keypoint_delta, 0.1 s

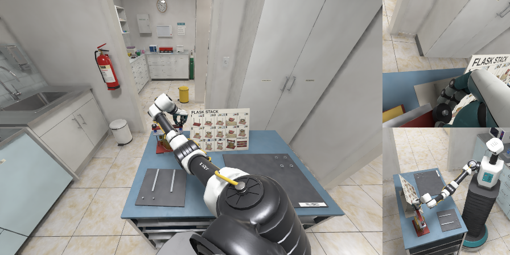R -73 497 675, 1 100 -1, 70 0 71, 21, tips 13 28 124, 25 64 125, 5 64 126, -10 43 56, -22 41 51. Base. Head -51 38. Camera 1558, 0 62 79, 100 0 0

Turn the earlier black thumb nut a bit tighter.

R501500500510500510490500489t511529488i496486495m501483492r500500500l501499501 B500500500
